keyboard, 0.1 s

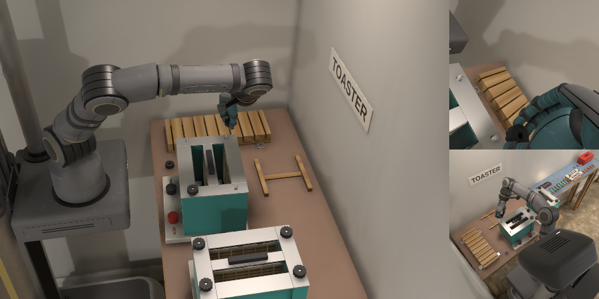R 15 795 1027, 0 100 0, -40 0 92, 18, tips 13 25 104, 18 55 105, 3 56 105. Base. Camera 1009, 0 65 76, 100 0 0

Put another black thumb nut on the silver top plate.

> a1 f6 q1 x14
